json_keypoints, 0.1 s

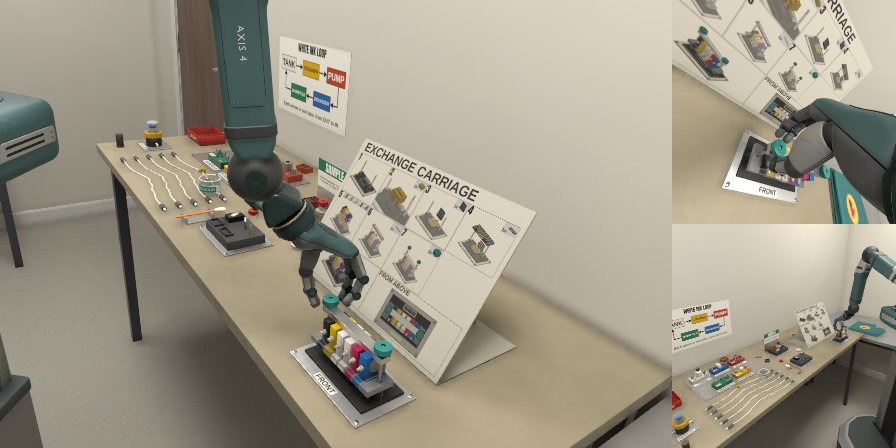R 195 -469 100, -10 -6 -99, 41 -91 1, 33, tips 15 23 124, 24 70 126, 6 72 125. Base. Camera -480 -528 541, 90 8 -42, 12 -99 7
{"arm": {"points": [207.5, -461.5, 218.9, 184.3, -444.5, 99.5, 205.8, -492.8, 100.1], "thumb": [14.7, 23.1, 124.2], "index": [24.1, 70.1, 125.8], "middle": [6.4, 71.8, 125.4]}, "base": [0.0, 0.0, 0.000]}

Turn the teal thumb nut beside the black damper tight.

{"arm": {"points": [220.9, -448.8, 214.8, 180.6, -447.2, 98.9, 210.4, -489.1, 99.4], "thumb": [14.9, 23.7, 124.3], "index": [24.0, 69.9, 125.9], "middle": [5.9, 69.8, 125.4]}}
